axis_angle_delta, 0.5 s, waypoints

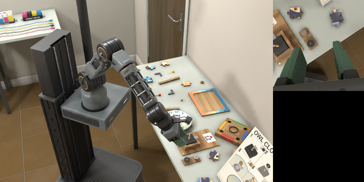R 608 -152 213, 57 20 -79, 31 -95 -1, 46. Base. Camera 884 -1129 1265, -35 71 -61, 90 43 -3

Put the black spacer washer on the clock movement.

position: 2.6 6.2 -14.6; rotation: -0.34 0.93 0.14 17.4
base: 0.0 0.0 0.0
